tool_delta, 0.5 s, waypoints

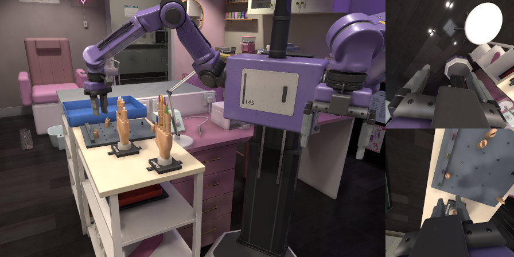R -363 335 1084, 1 100 0, 56 0 83, 29. L 293 230 537, 0 100 0, -86 0 51, 94. Base. Camera 475, 1 35 94, 100 -2 0

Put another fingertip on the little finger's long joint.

R542503577500501482500 L500500500 B500500500
